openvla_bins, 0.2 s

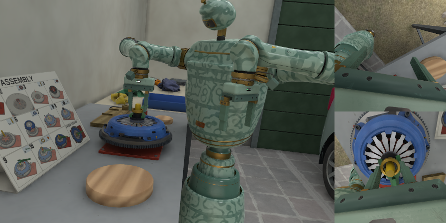R -115 -14 1034, -9 97 23, -99 -11 6, 46. L 203 38 780, -9 97 22, -78 7 -62, 110. Base. Camera 386, 9 -97 -23

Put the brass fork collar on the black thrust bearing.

127 133 129 128 128 128 84 128 128 128 128 128 128 255 128 128 128
